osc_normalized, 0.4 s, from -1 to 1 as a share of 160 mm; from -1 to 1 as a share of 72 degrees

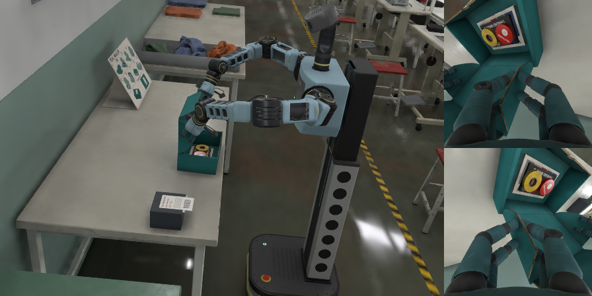R 538 -156 955, 33 50 -80, -35 85 39, 0, tips 19 -6 130, 19 8 131, -19 8 132, -19 -6 130. L 544 97 954, 32 -51 -80, 38 84 -39, 0, tips 19 6 130, 19 -8 131, -19 -8 131, -19 6 130. Base. Camera 388 1719 1807, 1 -88 -48, -99 -6 8

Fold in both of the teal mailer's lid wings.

[-0.027, 0.049, -0.012, 0.032, -0.017, -0.134, 1.00, 0.000, -0.007, 0.002, 0.000, -0.002, -0.008, 0.000, 0.000, 0.000, 0.000, -0.006, 0.003, -0.029, -0.046, -0.018, -0.038, -0.018, 0.132, 1.00, 0.000, 0.000, 0.000, 0.000, 0.003, -0.008, 0.000, 0.000, 0.000, 0.000, 0.004, 0.006, 0.000, 0.000, 0.000]
